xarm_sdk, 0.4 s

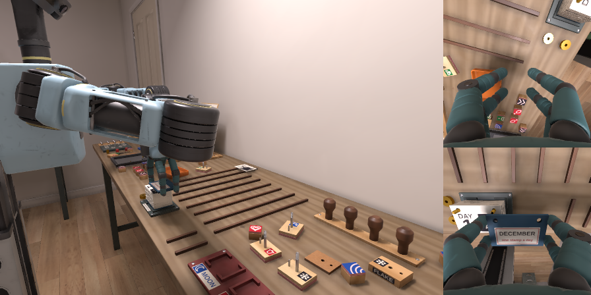R 305 -127 98, -1 -1 -100, 1 -100 1, 85, tips 19 -50 131, 19 51 131, -19 51 131, -19 -50 132. L 391 118 125, 1 0 -100, -97 -26 -1, 29, tips 18 23 131, 19 -22 131, -19 -23 131, -19 24 132. Base. Camera 90 -822 357, 50 84 -22, 85 -52 -4
right.set_servo_cartesian([304.8, -127.5, 98.3, 179.7, 0.4, 0.4])
right.set_gripper_position(648)
right.move_thumb(18.5, -50.3, 131.2)
right.move_index(18.6, 51.0, 131.2)
right.move_middle(-18.6, 50.9, 131.3)
right.move_ring(-18.6, -50.5, 131.5)
left.set_servo_cartesian([391.1, 118.4, 124.9, -179.5, -0.2, -75.2])
left.set_gripper_position(224)
left.move_thumb(18.5, 23.4, 130.7)
left.move_index(18.6, -22.2, 130.7)
left.move_middle(-18.6, -23.0, 130.8)
left.move_ring(-18.6, 23.5, 131.6)
base.move(0.0, 0.0, 0.0)

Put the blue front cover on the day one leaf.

right.set_servo_cartesian([298.5, -55.3, 94.8, 180.2, 0.4, -0.2])
right.set_gripper_position(536)
right.move_thumb(18.5, -42.3, 131.9)
right.move_index(18.6, 38.3, 132.1)
right.move_middle(-18.6, 38.2, 132.1)
right.move_ring(-18.6, -39.1, 132.3)
left.set_servo_cartesian([391.1, 119.0, 124.8, -179.5, -0.2, -75.2])
left.set_gripper_position(227)
left.move_thumb(18.5, 23.6, 130.7)
left.move_index(18.6, -22.6, 130.8)
left.move_middle(-18.6, -22.6, 130.8)
left.move_ring(-18.6, 23.4, 131.6)
base.move(0.1, 0.0, 0.0)
